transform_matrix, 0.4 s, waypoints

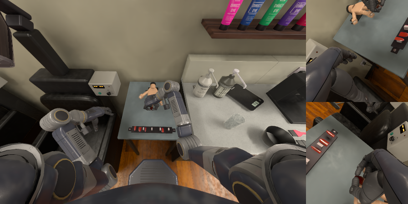R 468 15 61, -1 -1 -100, 2 100 -1, 0, tips 19 34 106, 19 54 108, 7 44 70, -10 41 62, -22 40 56. L 358 286 114, 0 0 -100, -87 50 0, 96, tips 15 12 123, 21 -106 124, 4 -106 125, -12 -107 122, -28 -104 102. Base. Head 0 54. Camera 103 1 663, 58 0 -81, 0 -100 0
right matrix: -1.000 0.016 -0.007 0.468 0.016 1.000 -0.006 0.015 0.007 -0.007 -1.000 0.061; gripper: 0.000; thumb: 0.019 0.034 0.106; index: 0.019 0.054 0.108; middle: 0.007 0.044 0.070; ring: -0.010 0.041 0.062; little: -0.022 0.040 0.056
left matrix: -0.501 -0.865 -0.001 0.358 -0.865 0.501 0.000 0.286 0.001 0.001 -1.000 0.114; gripper: 0.096; thumb: 0.015 0.012 0.123; index: 0.021 -0.106 0.124; middle: 0.004 -0.106 0.125; ring: -0.012 -0.107 0.122; little: -0.028 -0.104 0.102
base: 0.000 0.000 0.000
head: 0.000 0.948

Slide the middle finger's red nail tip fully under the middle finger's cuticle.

right matrix: -1.000 0.025 -0.001 0.481 0.025 1.000 0.007 0.015 0.001 0.007 -1.000 0.062; thumb: 0.017 0.036 0.105; index: 0.020 0.050 0.106; middle: 0.007 0.044 0.069; little: -0.021 0.040 0.056
left matrix: -0.502 -0.865 -0.003 0.358 -0.865 0.502 0.001 0.286 0.000 0.003 -1.000 0.114
head: 0.000 0.947
